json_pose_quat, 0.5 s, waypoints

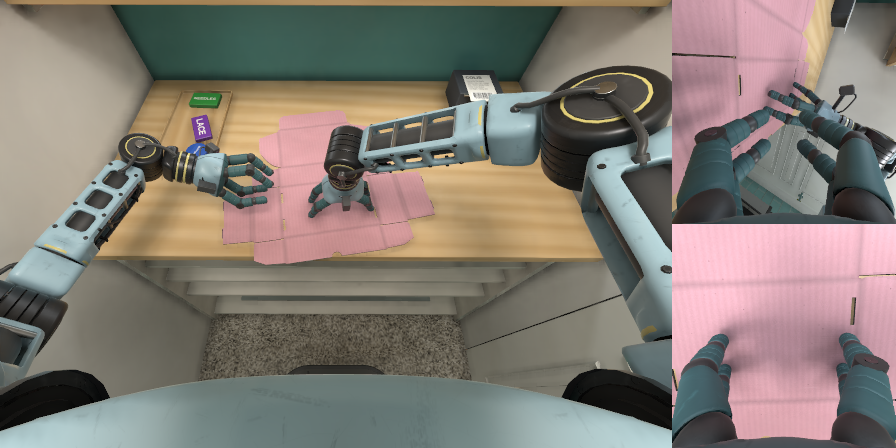R 509 -10 17, 22 3 -97, 13 -99 0, 112, tips 19 -66 131, 19 66 131, -19 69 130, -19 -70 130. L 504 153 90, 5 -90 -43, 21 -41 89, 30, tips 19 23 130, 19 -23 130, -19 -23 130, -19 23 130. Base. Head 0 60. Camera 120 2 586, 50 0 -86, 0 -100 0
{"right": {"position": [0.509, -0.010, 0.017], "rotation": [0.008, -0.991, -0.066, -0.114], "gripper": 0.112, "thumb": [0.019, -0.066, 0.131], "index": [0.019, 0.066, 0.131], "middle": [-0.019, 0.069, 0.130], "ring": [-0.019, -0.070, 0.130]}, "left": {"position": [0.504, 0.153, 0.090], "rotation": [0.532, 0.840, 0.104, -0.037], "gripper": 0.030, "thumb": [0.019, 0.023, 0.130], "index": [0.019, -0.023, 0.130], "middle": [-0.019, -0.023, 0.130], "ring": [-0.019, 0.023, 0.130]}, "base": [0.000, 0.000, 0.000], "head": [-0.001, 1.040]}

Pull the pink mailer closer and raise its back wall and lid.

{"right": {"position": [0.427, -0.049, 0.010], "rotation": [0.000, -0.999, -0.031, -0.031], "middle": [-0.019, 0.060, 0.133], "ring": [-0.019, -0.060, 0.134]}, "left": {"position": [0.505, 0.153, 0.084], "rotation": [0.531, 0.840, 0.104, -0.037], "gripper": 0.035, "thumb": [0.019, 0.026, 0.131], "index": [0.019, -0.026, 0.131], "middle": [-0.019, -0.026, 0.131], "ring": [-0.019, 0.026, 0.131]}}
